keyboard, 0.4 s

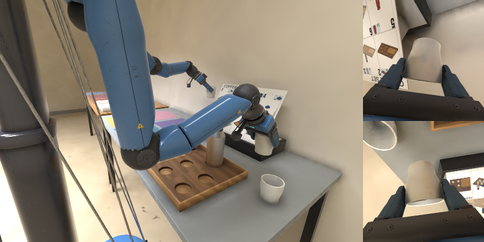R 307 242 577, 54 74 39, -59 0 81, 72. L 207 141 1216, 74 67 -3, 4 0 100, 72. Base. Camera 1233, 1 30 96, 100 -2 0

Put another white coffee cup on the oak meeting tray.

R> a81 f27 s12 q3 x6 L> x6
